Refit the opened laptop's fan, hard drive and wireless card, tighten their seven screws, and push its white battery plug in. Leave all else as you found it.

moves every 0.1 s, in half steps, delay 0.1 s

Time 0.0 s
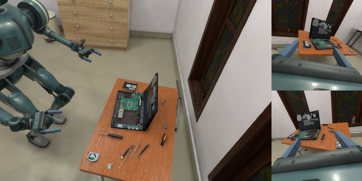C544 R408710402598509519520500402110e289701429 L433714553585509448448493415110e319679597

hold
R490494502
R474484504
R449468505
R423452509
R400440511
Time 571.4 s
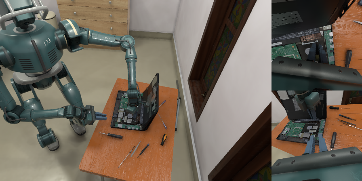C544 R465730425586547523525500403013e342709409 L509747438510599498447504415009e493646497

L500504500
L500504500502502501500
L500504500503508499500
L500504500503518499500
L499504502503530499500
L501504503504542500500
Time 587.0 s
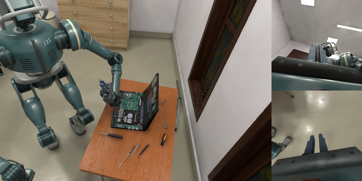C544 R384750326500600500496500400014e320672361 L461665432473406479493480598009e473687512

B500500520
B500501535
B500501549
B500501561
B500501569
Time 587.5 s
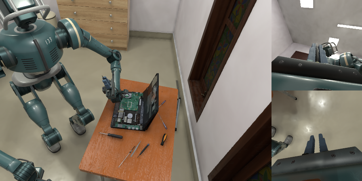C544 R401750329500600500508500400014e337672356 L465665443475406476482480596009e467687528

B500502573
B500502575
B500502574
B500501570
B500501561
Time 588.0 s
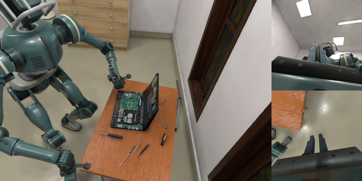C544 R439750345500600501534500406014e370672354 L471665472483406471457480588009e450687554

B500501551
B500501539
B500500524
hold
hold
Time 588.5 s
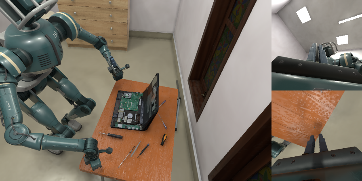C544 R457750358500600500548500412014e385672356 L470665488487406468445480581009e439687564

R500502500 B500500500
R501510503
R500524504
R500540504
R502548505
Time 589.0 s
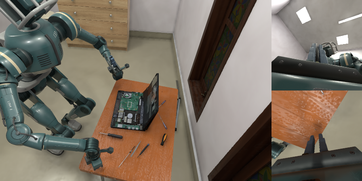C544 R457753358500600501548500412014e386674357 L470665488487406469445480581009e439687564

R502546505
R501536503
R500522500
R500514500
R500508500
